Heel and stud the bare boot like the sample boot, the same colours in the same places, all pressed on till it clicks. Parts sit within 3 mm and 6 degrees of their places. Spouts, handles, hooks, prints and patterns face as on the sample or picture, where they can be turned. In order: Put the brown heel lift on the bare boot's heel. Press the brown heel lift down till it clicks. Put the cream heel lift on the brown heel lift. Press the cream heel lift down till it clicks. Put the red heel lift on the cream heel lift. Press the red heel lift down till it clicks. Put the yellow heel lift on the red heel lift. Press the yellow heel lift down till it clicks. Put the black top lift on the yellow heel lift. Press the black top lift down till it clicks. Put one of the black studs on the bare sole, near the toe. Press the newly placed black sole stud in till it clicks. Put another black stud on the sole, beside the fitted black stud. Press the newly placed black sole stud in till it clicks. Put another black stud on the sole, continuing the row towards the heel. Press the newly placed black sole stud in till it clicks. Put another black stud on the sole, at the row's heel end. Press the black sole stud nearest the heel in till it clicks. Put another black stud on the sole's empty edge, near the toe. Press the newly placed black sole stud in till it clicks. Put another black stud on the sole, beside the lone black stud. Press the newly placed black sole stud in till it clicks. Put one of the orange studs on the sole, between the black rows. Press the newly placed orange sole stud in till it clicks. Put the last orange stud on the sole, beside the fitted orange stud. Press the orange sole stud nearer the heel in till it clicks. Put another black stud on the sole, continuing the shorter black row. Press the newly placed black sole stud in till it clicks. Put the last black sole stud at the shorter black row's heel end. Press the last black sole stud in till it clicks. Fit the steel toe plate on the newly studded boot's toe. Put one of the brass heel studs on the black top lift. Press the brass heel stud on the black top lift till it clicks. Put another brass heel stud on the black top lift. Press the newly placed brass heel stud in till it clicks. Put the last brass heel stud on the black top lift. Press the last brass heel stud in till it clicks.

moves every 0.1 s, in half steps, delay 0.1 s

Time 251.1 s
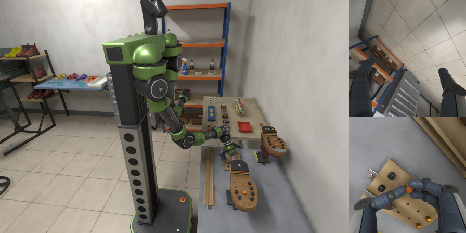C528 R583722495500600500440500580004t500489629i512510630m488510631e504645461 L506698632506588547421533449126t500575645i512426647m488426647e486652534

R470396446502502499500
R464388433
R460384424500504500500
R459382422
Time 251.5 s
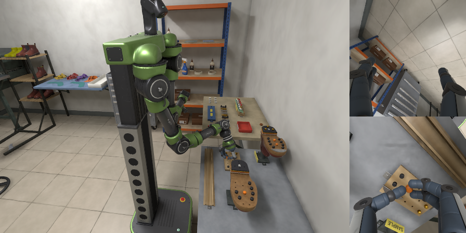C528 R579705487500600500440500580004t500489629i512510630m488510631e495650453 L506698632506588547421533449126t500575645i512426647m488426647e486652534

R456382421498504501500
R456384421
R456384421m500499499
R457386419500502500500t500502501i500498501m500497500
